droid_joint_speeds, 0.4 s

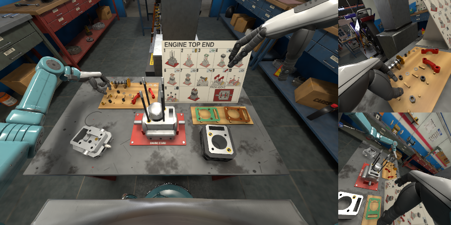R joints 82 50 -24 117 99 -103 4, 433 -218 327, 0 0 -100, 50 87 0, 96, tips 15 -12 123, 21 106 124, 4 106 125. L joints 59 37 -18 61 73 -75 -18, 634 339 62, -13 -35 -93, -94 34 1, 12, tips 15 -28 124, 15 -65 125, 6 -44 75. Torso joints 213. Base. Head 0 55. Camera 181 0 495, 57 0 -82, 0 -100 0

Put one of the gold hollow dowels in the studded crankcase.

[0.00, 0.00, 0.00, 0.00, 0.00, 0.00, 0.00, 0.00, 0.000, 0.000, 0.000, 0.000, 0.000, 0.000, 0.000, 0.000, 0.000, -0.02, -0.01, 0.00, -0.04, 0.00, 0.03, -0.04, 0.88, 0.000, 0.000, 0.000, 0.000, 0.000, 0.000, 0.000, 0.000, 0.000, 0.000, 0.000, 0.000, 0.000, 0.00, 0.00]
